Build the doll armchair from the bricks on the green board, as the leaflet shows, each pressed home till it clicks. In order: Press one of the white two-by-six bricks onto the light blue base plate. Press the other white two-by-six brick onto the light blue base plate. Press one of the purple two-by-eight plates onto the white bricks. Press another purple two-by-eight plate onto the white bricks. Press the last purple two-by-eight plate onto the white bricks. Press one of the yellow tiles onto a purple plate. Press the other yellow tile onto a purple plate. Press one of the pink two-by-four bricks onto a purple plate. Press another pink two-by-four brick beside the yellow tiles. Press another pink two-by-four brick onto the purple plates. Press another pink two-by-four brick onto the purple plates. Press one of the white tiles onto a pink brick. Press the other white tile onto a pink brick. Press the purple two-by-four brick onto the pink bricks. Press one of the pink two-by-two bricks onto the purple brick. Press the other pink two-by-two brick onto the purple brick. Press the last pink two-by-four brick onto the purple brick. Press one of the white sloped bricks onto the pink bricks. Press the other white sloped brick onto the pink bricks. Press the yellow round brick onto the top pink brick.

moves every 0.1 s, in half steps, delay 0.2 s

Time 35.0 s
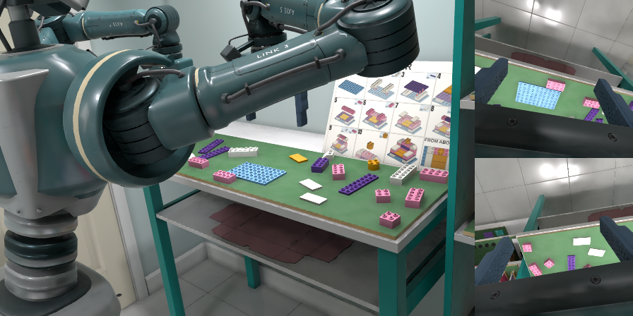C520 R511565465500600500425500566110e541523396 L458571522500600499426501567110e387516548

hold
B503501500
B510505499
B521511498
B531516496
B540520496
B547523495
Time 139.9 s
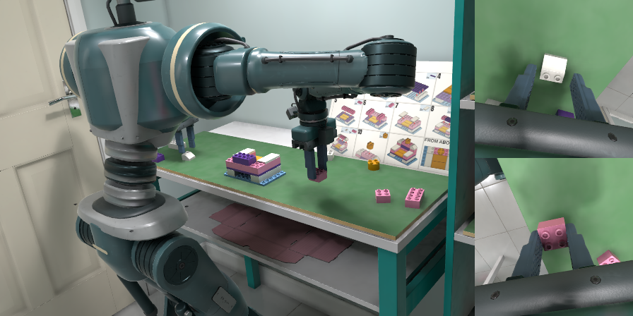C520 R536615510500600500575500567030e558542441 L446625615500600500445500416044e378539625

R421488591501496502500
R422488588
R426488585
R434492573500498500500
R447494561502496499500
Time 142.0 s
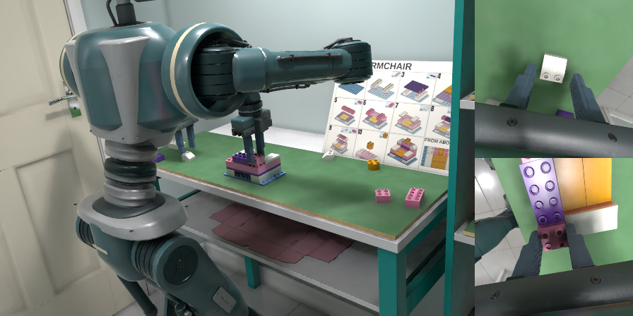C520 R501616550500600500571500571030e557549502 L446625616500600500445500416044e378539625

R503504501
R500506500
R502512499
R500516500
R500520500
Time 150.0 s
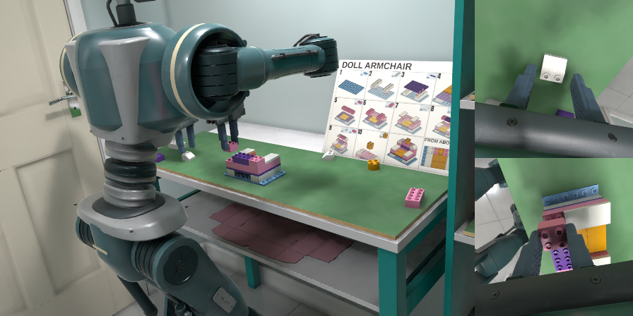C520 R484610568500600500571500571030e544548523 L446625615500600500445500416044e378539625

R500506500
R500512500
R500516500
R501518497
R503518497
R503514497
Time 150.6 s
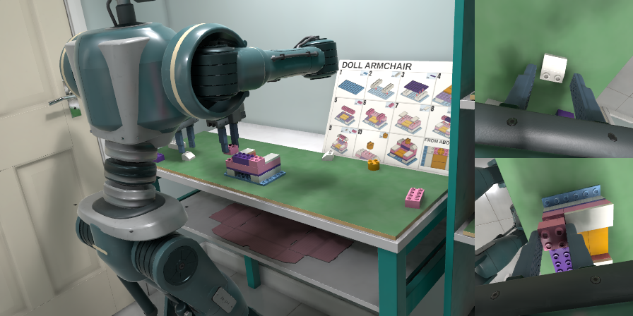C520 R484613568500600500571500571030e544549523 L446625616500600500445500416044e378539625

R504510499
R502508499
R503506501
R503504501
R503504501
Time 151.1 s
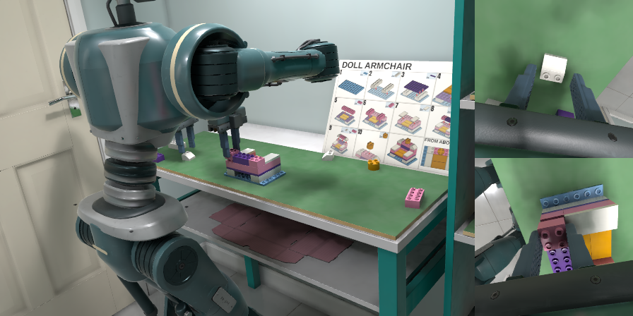C520 R484616567499600500571500571030e544551522 L446625616500600500445500416044e378539625

R500506500
R500512500
R500518500
R500520500
R500518500
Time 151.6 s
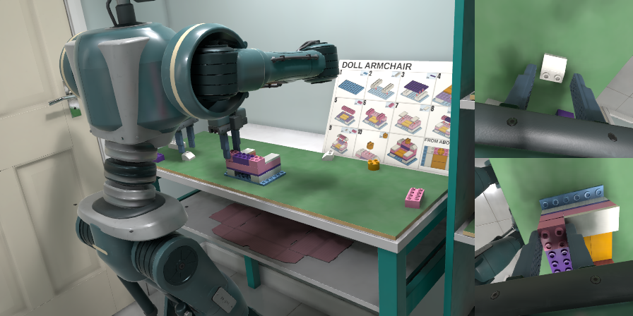C520 R484617567500600500571500571030e544551522 L446625615500600500445500416044e378539625

R500520500
R500518500
R500510500
R502504499
R500502500
hold
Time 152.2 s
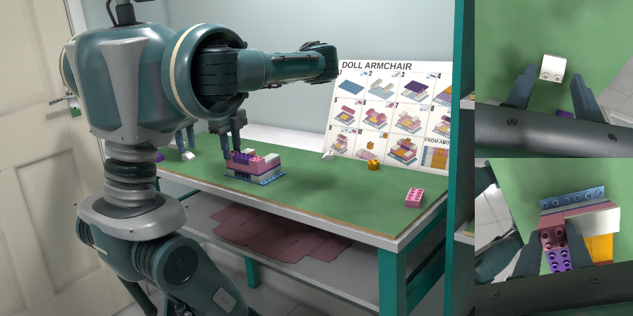C520 R484617567499600500571500571030e544552522 L446625615500600500445500416044e378539625

hold
hold
R500502500499500498510
R500502500499500498507e499494503
Re499494503
hold
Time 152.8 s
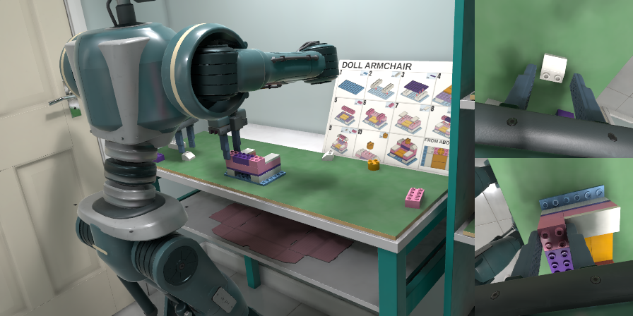C520 R484618567500600500571500571036e544552523 L446625615500600500445500416044e378539625

R500496500
R500478500
R504464499500500500539
R521464487501498502500
R541474471
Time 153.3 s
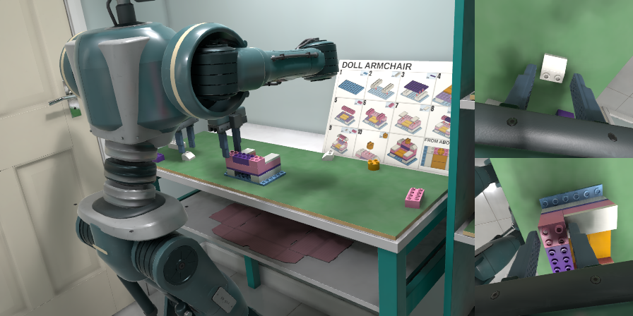C520 R484614567500600500571500571037e544550523 L446625616500600500445500416044e378539625

R567484454500496500500
R587490440500494500500
R599494432500492500500
R604500428498492501500
R604504428497492499500
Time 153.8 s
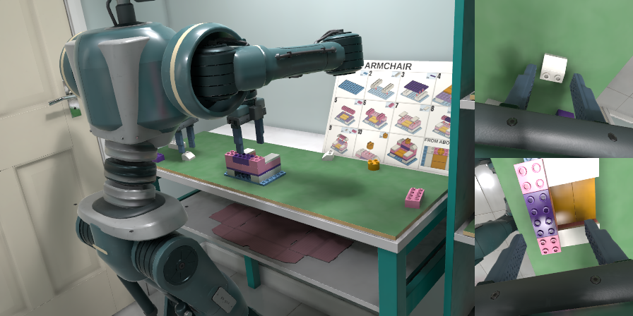C520 R501609556500600501568500573076e554545508 L446625616500600500445500416044e378539625

R604506428499492498500
R604506428500494500500e515488372
R606508427498494501500e503488380
R604510428497492499500e494492386
R604512428499492498500e485496395
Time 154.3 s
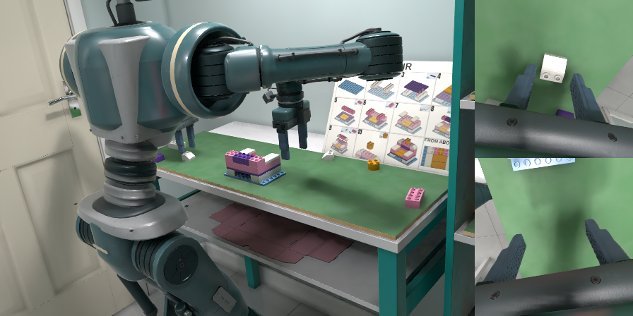C520 R527610539500600501563500578076e564543474 L446625616500600500445500416044e378538625

R604512428499492498500
R604514428500492500500
R606518427500492500500
R604520428497492499500
R602522429497492499500
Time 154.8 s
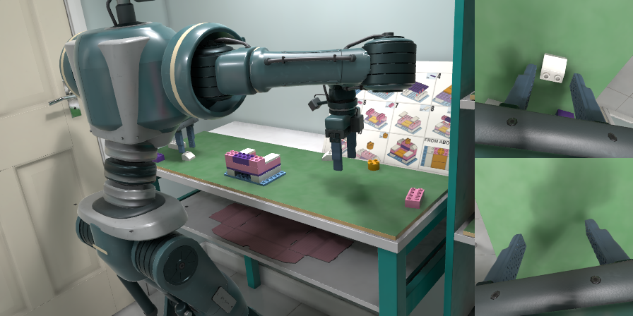C520 R558613517499600501557500582076e560542446 L446625616500600500445500416044e378539625

R599524432499494498500
R587526438499494498500
R570528451500494500500
R548526467
R527524480499498498500
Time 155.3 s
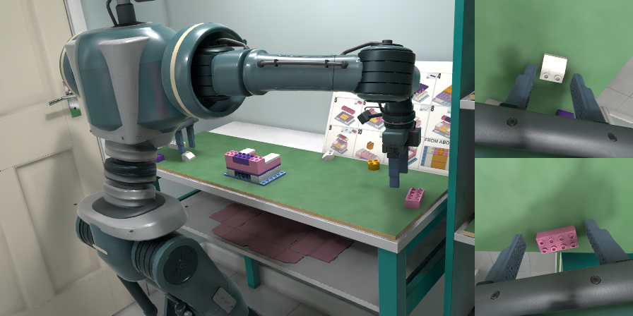C520 R584620500500600500551500586076e554543434 L446625615500600500445500416044e378539625

R512516492
hold
hold
hold
R500504500
R500512500500502500500
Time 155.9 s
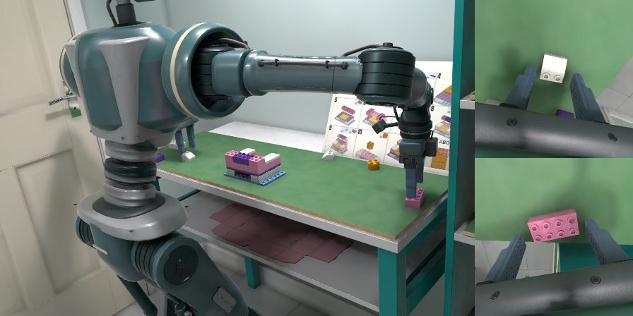C520 R589624496500600500550500586076e554544434 L446625616500600500445500416044e378539625

R500522500
R500528500
R500522500
R500512500500500500460
R501504502500500500460
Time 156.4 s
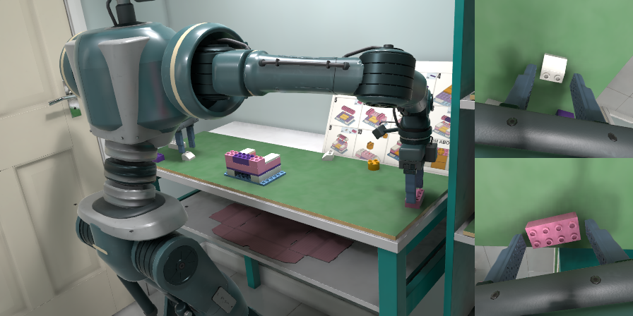C520 R589628496500600500551500586076e555545435 L446625616500600500445500416044e378539625

R500502500500500500460
R500500500500500500460
R500500500500500500490
R500500500500500500490
R498498501500500500490e503492503
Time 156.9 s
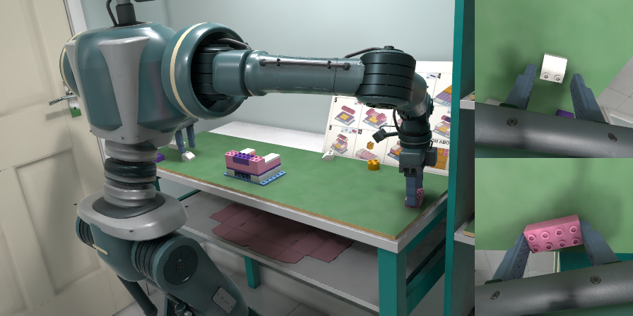C520 R589630496500600500551500586062e555546436 L446625616500600500445500416044e378539625

R491484505500496500500
R480468515500492500500
R455460530500482500500
R433460544500474500500
R416462557501468502500
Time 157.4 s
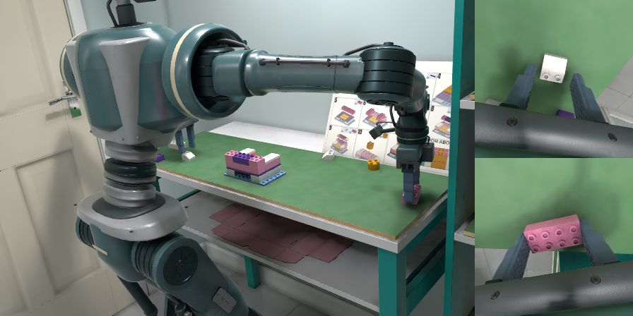C520 R587627498500600500549500587062e555544436 L446625615500600500445500416044e378539625

R406466564501464502500
R402468566501462502500
R400470566501460502500
R400474566500460500500e524494564
R400476566500462500500e525488574
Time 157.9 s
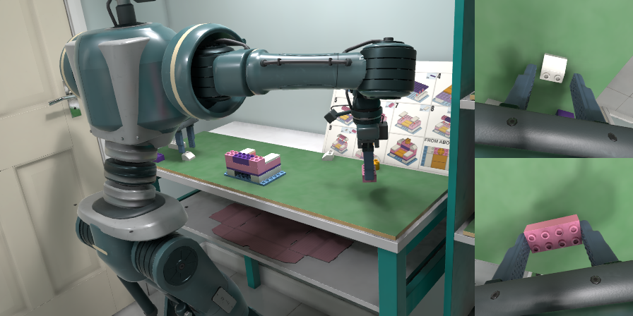C520 R564617512500600500520500598062e557543440 L446625616500600500445500416044e378539625

R402478566501462502500
R400480566501460502500
R398482567501460502500
R398484567501460502500
R400486566501460502500
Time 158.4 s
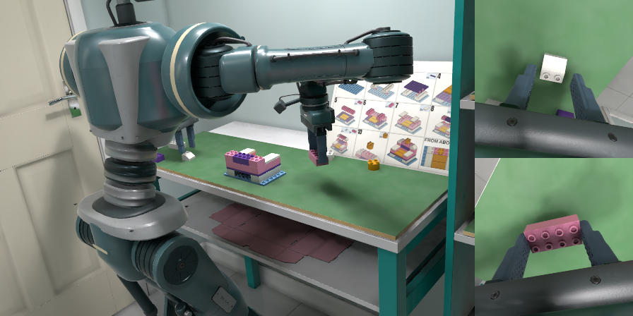C520 R537610530500600500483500598062e563541461 L446625615500600500445500416044e378539625

R400488566500462500500e484494626
R402492566500462500500e473490626
R406494564501462502500e465498614
R416500557501466502500
R431506545503474501500
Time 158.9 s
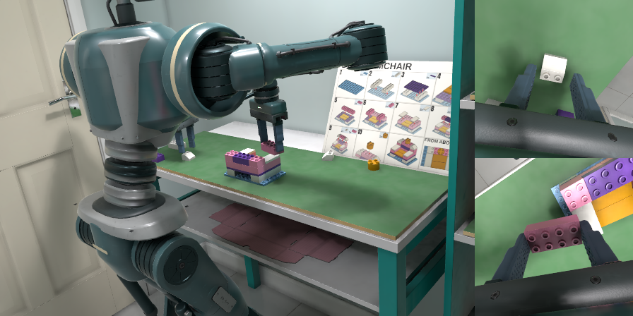C520 R510607548501600500448501585062e561540494 L446625616500600500445500416044e378539625

R452514531502482499500
R471518521500488500500
R486512509
hold
R500500500
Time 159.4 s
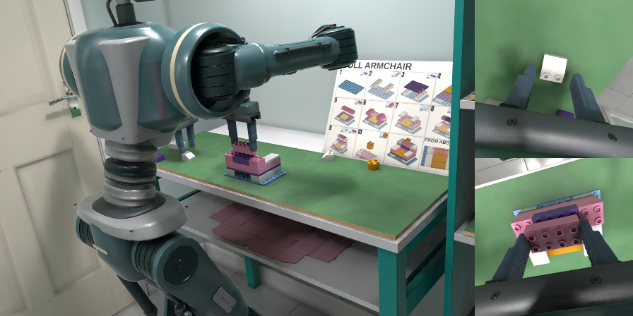C520 R493609559500600499430501571062e552543513 L446625616500600500445500416044e378539625

hold
hold
R500504500
R500508500
R500508500
R500508500
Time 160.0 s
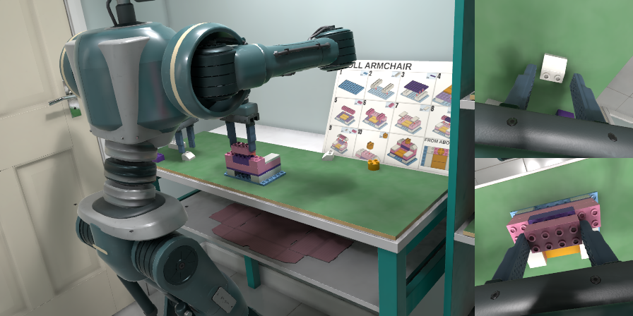C520 R493610559500600500430500571062e551543514 L446625616500600500445500416044e378539625

R500508500
R500510500500498500500
R500518500
R500528500
R502536499
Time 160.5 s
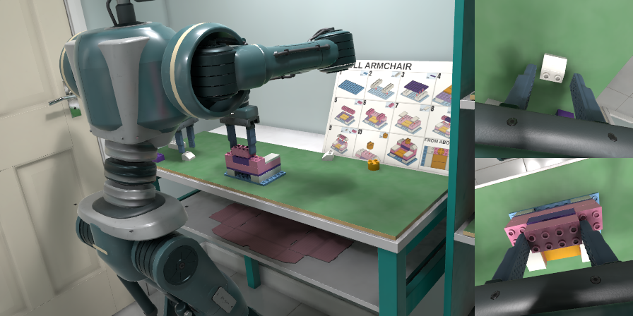C520 R493611559500600500430501571062e551544514 L446625615500600500445500416044e378539625

R502542499
R501542497
R500530500
R500512500
R500498500
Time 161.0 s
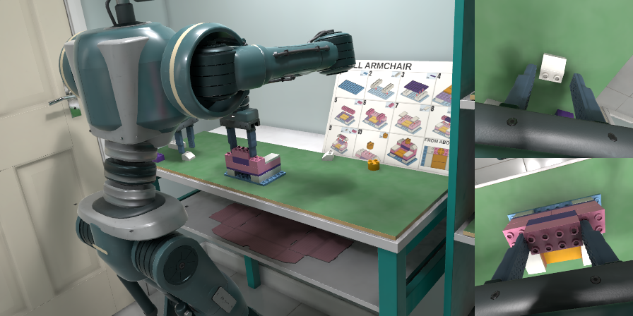C520 R493613559500600500429500571063e551546514 L446625615500600500445500416044e378539625

R500496500
hold
R500496500
hold
hold
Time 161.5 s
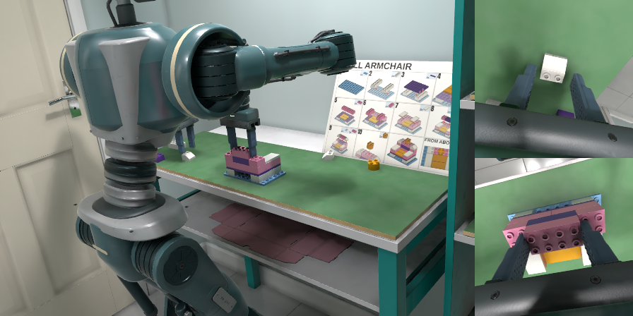C520 R493613559500600499429500571062e551545514 L446625616500600500445500416044e378539625

R500498500502500499510
R500498500502500499507
R500500500500500500500
hold
R500498500
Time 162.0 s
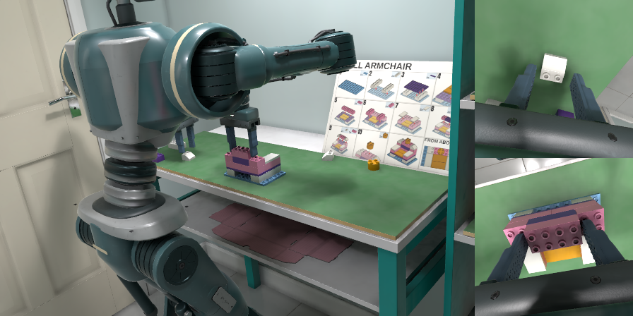C520 R493613559500600500429500571069e551545513 L446625615500600500445500416044e378539625

R500480500
R503462503500502500475
R522464507500512500500
R543476515500524500500
R574490523500538500500
